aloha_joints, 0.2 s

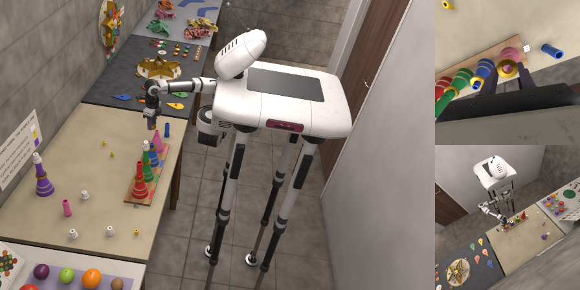R joints 98 93 -83 128 -83 94 -139, 552 -211 170, 0 0 -100, -19 -98 0, 42. Torso joints 660. Base. Camera 197 1242 1301, 0 -77 -63, -99 -10 12
[1.715, 1.631, -1.442, 2.232, -1.445, 1.633, -2.429, 0.38, 0.660, 0.000, 0.000, 0.000]

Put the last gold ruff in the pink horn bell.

[1.748, 1.628, -1.439, 2.266, -1.444, 1.632, -2.428, 0.29, 0.660, 0.000, 0.000, 0.000]
